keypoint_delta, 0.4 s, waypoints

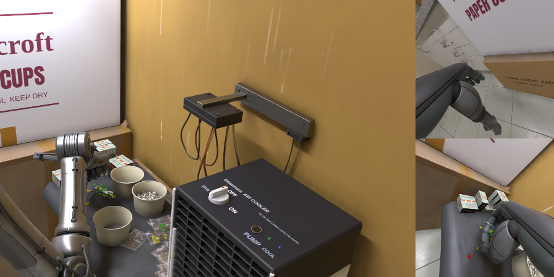R -281 771 1107, 3 100 7, 2 -7 100, 0, tips 21 46 128, 22 63 130, 8 53 77, -12 51 68, -26 49 62. L -1049 623 1097, 0 100 0, -13 0 -99, 114, tips 18 13 147, 25 -124 148, 5 -125 149, -15 -125 145, -33 -123 122. Camera 807, 4 46 89, 100 -9 0

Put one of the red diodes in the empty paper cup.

R534464387579479553566475550t500503499i500497499m500500500r500500500l500500500 L500500500500500500500500500
